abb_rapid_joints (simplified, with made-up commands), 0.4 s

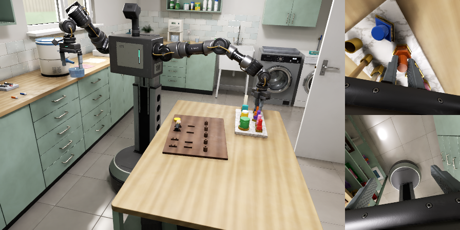R joints 132 -1 -127 67 -75 53 151, 585 -93 324, 0 0 -100, 0 -100 0, 110. L joints -5 106 -74 49 -19 56 44, 107 907 82, 0 0 -100, 57 82 0, 19. Torso joints 728. Base. Camera 1685 992 665, -85 -35 -40, -40 92 3
T_ROB_R: MoveAbsJ [131.8,-1.4,-126.9,66.5,-75.0,52.6,150.8], v10, fine, tool0;
T_ROB_R: g_MoveTo 110.0;
T_ROB_L: MoveAbsJ [-5.4,106.3,-73.6,48.6,-19.2,56.1,43.7], v10, fine, tool0;
T_ROB_L: g_MoveTo 19.3;
Set_torso [727.7];
Set_base [0.0,0.0,0.0];

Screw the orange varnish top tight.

T_ROB_R: MoveAbsJ [131.8,-1.5,-127.0,66.4,-75.1,52.7,150.7], v10, fine, tool0;
T_ROB_L: MoveAbsJ [-12.2,107.0,-79.4,49.6,3.6,56.8,7.2], v80, fine, tool0;
T_ROB_L: g_MoveTo 16.1;
Set_base [0.1,0.0,0.0];
